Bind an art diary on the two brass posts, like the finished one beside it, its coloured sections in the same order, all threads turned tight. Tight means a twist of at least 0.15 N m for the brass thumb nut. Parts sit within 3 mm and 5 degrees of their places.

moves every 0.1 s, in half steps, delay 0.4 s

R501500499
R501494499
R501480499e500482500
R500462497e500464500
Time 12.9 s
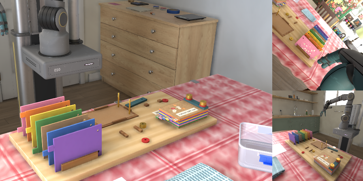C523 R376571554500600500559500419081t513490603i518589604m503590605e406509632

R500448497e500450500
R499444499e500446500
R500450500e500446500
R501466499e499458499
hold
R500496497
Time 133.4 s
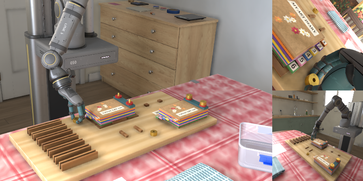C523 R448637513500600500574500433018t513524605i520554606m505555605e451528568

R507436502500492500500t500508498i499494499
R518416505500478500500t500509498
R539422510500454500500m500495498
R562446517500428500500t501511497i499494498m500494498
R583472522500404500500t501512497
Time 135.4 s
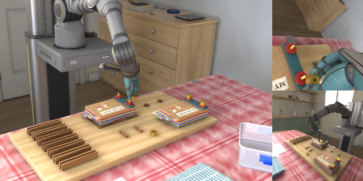C523 R497619526499600500534500594016t513526604i520553605m506554605e465545569

hold
hold
Ri500495499m499493498
R500498500
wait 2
R484502504
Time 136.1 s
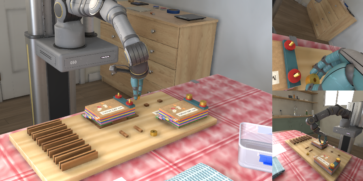C523 R500620527499600500520500598016t513526604i520553605m506554605e466550568

R469504507
R461508508
R469512507
R481510503
hold
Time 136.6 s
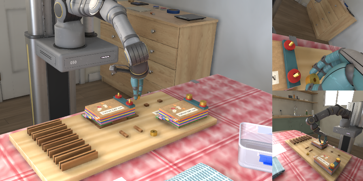C523 R500620527499600500521500598015t513526604i520553605m505554605e466550569

hold
hold
R497502500
R497504500
R497508500
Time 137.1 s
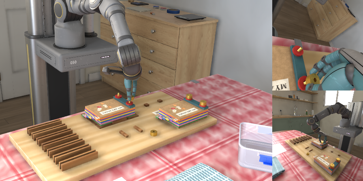C523 R495622529500600500521500598015t512526604i520553605m505554605e466546570

R499512499
R499516499
R499498499
Rt503511497m500492497
hold
hold
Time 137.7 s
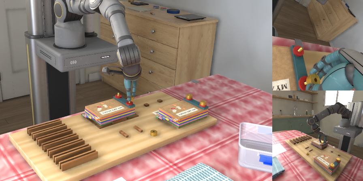C523 R494622529500600500520500598015t512526604i520553605m505554605e466546570

hold
hold
R507490499t499512497m500494497
R516482496501500499500
R529482493
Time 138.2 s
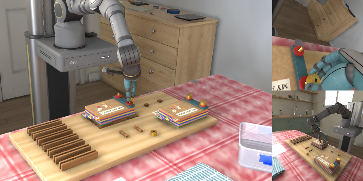C523 R494622529499600500521500598015t514526604i521553605m505554605e466546570

R533488491
R526496493
hold
hold
hold
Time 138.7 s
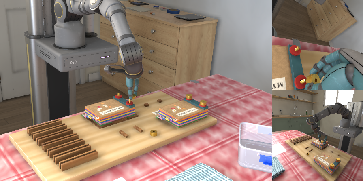C523 R497620528500600500521500598015t513526605i521553605m505554605e466547569

R500498500
hold
hold
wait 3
R481502503
R469506507
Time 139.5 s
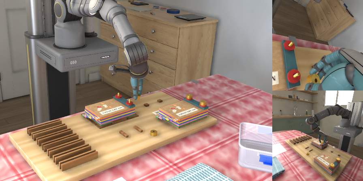C523 R500619527500600500521500598015t513526605i521553605m505554605e466550568

R463512507
R470514506
R481510503
hold
Rt499512496m500493497
hold
R499500499
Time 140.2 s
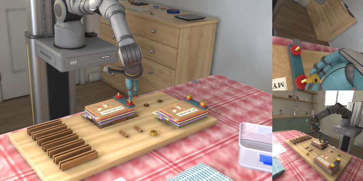C523 R495621528500600500521500598015t513526605i521553605m505554605e466546570

hold
R499502499
R500506500
R500508500
R500510500
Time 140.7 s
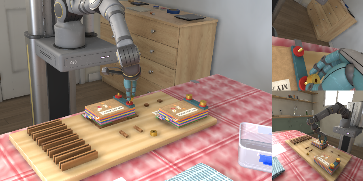C523 R494622529500600500521500598015t513526604i521553605m505554605e466546570

R500510500
R500512500
R500510500
hold
hold
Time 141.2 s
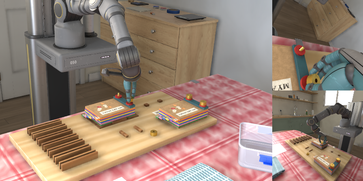C523 R494623529500600500521500598015t512526604i521553605m505554605e466547569

hold
R500500500500526500500
R500500500500556500500
R501500501500592500500
R501500501500618500500
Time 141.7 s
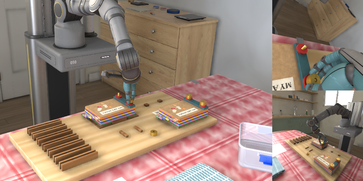C523 R494625529500600500521500598015t513526604i521553605m505554604e466548569

R501500501500634500500
R501500501500640500500
R501500501500640500500
R501500501500642500500
R503500500500642500500
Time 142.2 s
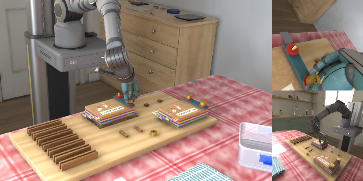C523 R494625529500600500560500580015t513526604i521552605m505554604e465539572

R503500500501642499500
R503500500503640500500
R500502500503640500500e524474573
R500502500501642501500t501514496i499498500m500495498
R500502500501642501500
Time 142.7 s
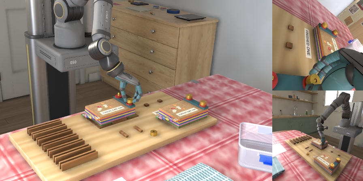C523 R494625529501600499600499491015t512525605i520552605m505553604e463522582

R501502499501642501500
R501500499500642500500
R501500499500642500500e566562554
R503500497499642501500
R502502496499640501500
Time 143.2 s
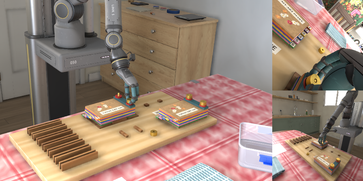C523 R495625529500600500544500410015t512525604i520552605m505553604e468517598

R500502497499640501500
R500502497500640500500
R500502497500640500500
R500502497500640500500
R499502499500640500500
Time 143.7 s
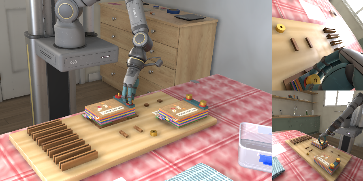C523 R495625529500600500446501416015t512525604i520552605m505554604e481529608

R499502499501640499500
R499502499503636500500t503512496i499496498m500493498
R499502499503618500500
R499500499503594500500
R499500499501570499500
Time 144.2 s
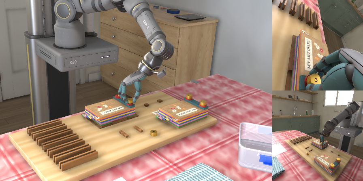C523 R495625528500600499400500503015t511526604i520553606m505555604e483547592

R499502499500552497500e481514477
R496502498500544500500e496524496
R499502499500534500500e508532506
hold
R501500499499508499500
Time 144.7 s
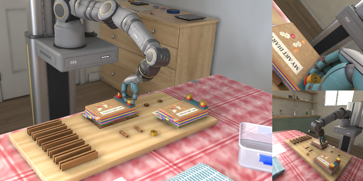C523 R495625529499600500433499574015t513526604i520553605m505554604e474558574

hold
hold
hold
R499500499500498500500t500507498i500497500m500496499
R499500499500496500500t500501500i500499500m500499500
